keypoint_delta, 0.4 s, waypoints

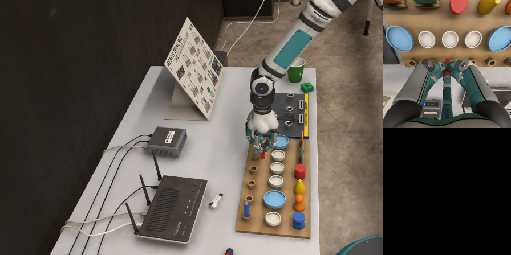R 138 970 1134, 0 100 -1, -91 0 -41, 10, tips 0 -13 146, 12 -4 145, 8 11 145, -8 11 146, -13 -4 145. Base. Camera 1087, -6 61 79, 99 10 0

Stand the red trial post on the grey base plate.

R547488581492500496511501505t500512492i484505490m490487490r511485489l516506490 B500500500
